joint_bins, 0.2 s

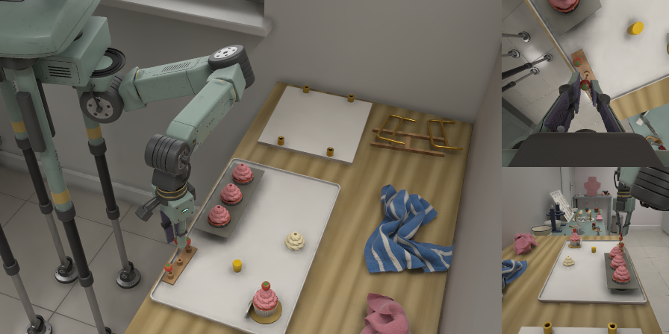R joints -3 109 81 107 69 93 27, 500 -368 918, 0 0 -100, 74 -67 0, 17. Torso joints 592. Camera 783 -1217 1940, -10 73 -68, 99 14 0

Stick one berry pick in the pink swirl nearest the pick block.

111 132 116 130 121 137 139 34 128
